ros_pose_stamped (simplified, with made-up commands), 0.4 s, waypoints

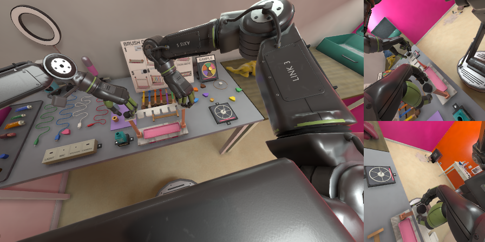R 442 -123 228, 1 0 -100, -80 -61 -1, 34, tips 15 22 124, 24 71 125, 6 72 125, -10 40 65, -21 39 59. L 443 122 228, 0 0 -100, 19 98 0, 35, tips 15 -22 124, 24 -72 126, 7 -71 125, -10 -39 65, -21 -38 58. Base. Head -16 56. Camera 92 -18 623, 53 -15 -83, -27 -96 0
right_pose: {position: {x: 0.4418, y: -0.1229, z: 0.2280}, orientation: {x: -0.896, y: 0.444, z: -0.003, w: 0.002}}
right_gripper: {position: 0.0337}
right_thumb: {thumb_x: 0.0152, thumb_y: 0.0224, thumb_z: 0.1245}
right_index: {index_x: 0.0237, index_y: 0.0708, index_z: 0.1250}
right_middle: {middle_x: 0.0059, middle_y: 0.0715, middle_z: 0.1254}
right_ring: {ring_x: -0.0095, ring_y: 0.0396, ring_z: 0.0649}
right_little: {little_x: -0.0213, little_y: 0.0389, little_z: 0.0593}
left_pose: {position: {x: 0.4426, y: 0.1217, z: 0.2279}, orientation: {x: 0.094, y: 0.996, z: 0.002, w: 0.001}}
left_gripper: {position: 0.0346}
left_thumb: {thumb_x: 0.0146, thumb_y: -0.0218, thumb_z: 0.1243}
left_index: {index_x: 0.0240, index_y: -0.0716, index_z: 0.1256}
left_middle: {middle_x: 0.0068, middle_y: -0.0712, middle_z: 0.1250}
left_ring: {ring_x: -0.0096, ring_y: -0.0394, ring_z: 0.0646}
left_little: {little_x: -0.0212, little_y: -0.0383, little_z: 0.0584}
base: {forward: 0.0000, left: 0.0000, turn_left: 0.000}
head: {pan: -0.272, tilt: 0.984}

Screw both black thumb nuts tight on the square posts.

right_pose: {position: {x: 0.4421, y: -0.1223, z: 0.2273}, orientation: {x: -0.992, y: 0.126, z: -0.002, w: 0.001}}
right_gripper: {position: 0.0340}
right_thumb: {thumb_x: 0.0153, thumb_y: 0.0223, thumb_z: 0.1245}
right_index: {index_x: 0.0237, index_y: 0.0709, index_z: 0.1250}
right_middle: {middle_x: 0.0061, middle_y: 0.0720, middle_z: 0.1254}
right_ring: {ring_x: -0.0095, ring_y: 0.0397, ring_z: 0.0663}
right_little: {little_x: -0.0206, little_y: 0.0385, little_z: 0.0588}
left_pose: {position: {x: 0.4440, y: 0.1219, z: 0.2286}, orientation: {x: -0.235, y: 0.972, z: -0.002, w: 0.005}}
left_gripper: {position: 0.0350}
left_thumb: {thumb_x: 0.0146, thumb_y: -0.0209, thumb_z: 0.1244}
left_index: {index_x: 0.0239, index_y: -0.0715, index_z: 0.1256}
left_middle: {middle_x: 0.0068, middle_y: -0.0711, middle_z: 0.1244}
left_ring: {ring_x: -0.0096, ring_y: -0.0404, ring_z: 0.0661}
left_little: {little_x: -0.0212, little_y: -0.0385, little_z: 0.0595}
base: {forward: 0.0001, left: 0.0002, turn_left: 0.000}
